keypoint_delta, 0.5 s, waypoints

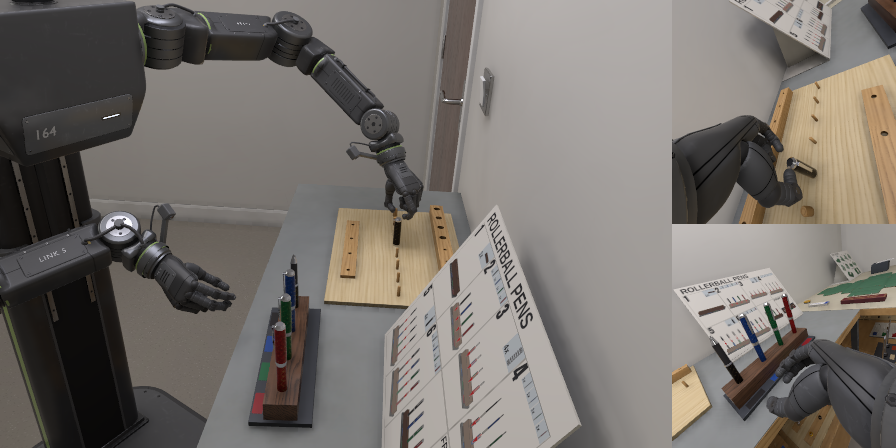R -177 543 777, 80 53 28, 32 0 -95, 26, tips 13 20 104, 20 58 105, 5 59 105, -8 34 55, -18 33 50. L 148 536 1066, -1 100 0, -58 0 81, 15, tips 14 -20 90, 14 -59 91, 5 -36 62, -8 -34 55, -18 -33 50. Base. Camera 616, 1 46 89, 100 -2 0

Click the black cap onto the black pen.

R500500500499500504502500496t500500500i500500500m500500500r500500500l500500500 L500522500t500501500m500500500r500500500l500500500 B500500500
